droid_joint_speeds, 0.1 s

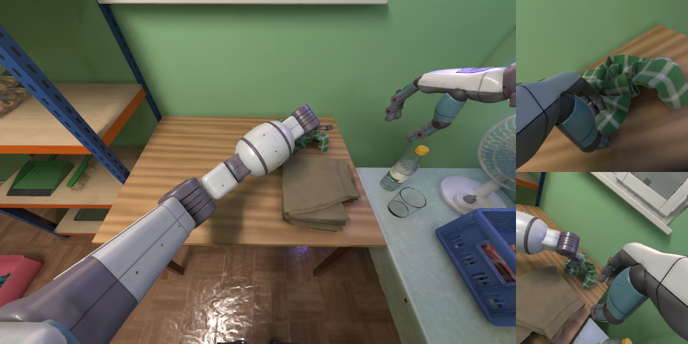R joints 95 92 -59 132 77 -53 27, 586 -360 1105, 17 6 -98, 93 33 18, 50, tips 21 23 153, 30 93 155, 6 94 155. L joints 77 0 -56 72 9 -82 59, 847 -162 790, 1 0 -100, -99 -11 -1, 48, tips 21 -24 153, 30 -92 154, 6 -92 154. Torso joints 439. Base. Head 0 52. Camera 209 1 1387, 62 0 -78, 0 -100 0

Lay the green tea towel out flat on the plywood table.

[0.00, 0.01, 0.00, 0.01, 0.00, 0.00, 0.00, 0.58, 0.000, 0.000, 0.000, 0.000, 0.000, 0.000, 0.000, 0.000, 0.000, 0.00, 0.01, 0.00, 0.02, 0.00, -0.02, 0.00, 0.60, 0.000, 0.000, 0.000, 0.000, 0.000, 0.000, 0.000, 0.000, 0.000, 0.000, 0.000, 0.000, 0.00, 0.00, 0.00]
